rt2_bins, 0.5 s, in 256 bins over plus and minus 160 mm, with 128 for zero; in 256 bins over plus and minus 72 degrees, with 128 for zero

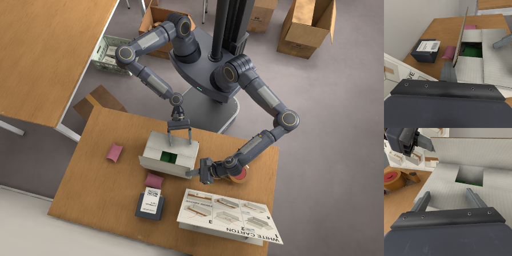R 491 208 119, 58 65 -48, 74 -67 0, 90. L 585 349 153, 64 -59 -48, -75 -62 -23, 0. Base. Camera 688 476 1226, -25 -24 -94, -67 74 -1

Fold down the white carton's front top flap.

0 128 128 128 128 128 128 47 106 114 117 124 140 144 255 128 128 128
